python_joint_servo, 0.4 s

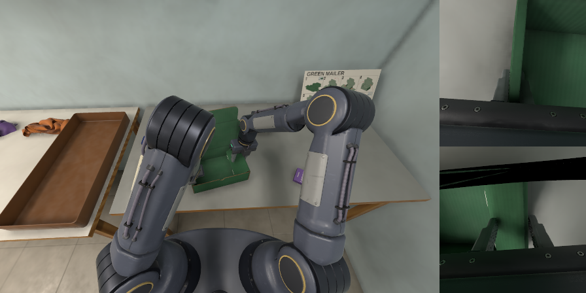R joints -11 47 -1 94 -16 45 7, 489 -90 61, -4 13 -99, 28 -95 -14, 47. L joints -51 56 -42 127 -1 -5 40, 419 133 21, 38 11 -92, 27 -96 0, 9. Torso joints 535. Base. Head 0 52. Camera 47 -1 722, 61 0 -79, 0 -100 0
right.servo_j([-0.201, 0.824, -0.016, 1.635, -0.276, 0.783, 0.117])
right.gripper.move(0.047)
left.servo_j([-0.895, 0.974, -0.730, 2.220, -0.020, -0.087, 0.706])
left.gripper.move(0.009)
torso.move(0.535)
base.move(0.000, 0.000, 0.000)
head.move(0.001, 0.909)

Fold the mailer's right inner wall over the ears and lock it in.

right.servo_j([-0.490, 0.908, -0.260, 1.675, -0.490, 0.720, 0.418])
right.gripper.move(0.028)
left.servo_j([-0.908, 1.008, -0.737, 2.226, -0.002, -0.132, 0.719])
left.gripper.move(0.007)
head.move(0.001, 0.907)
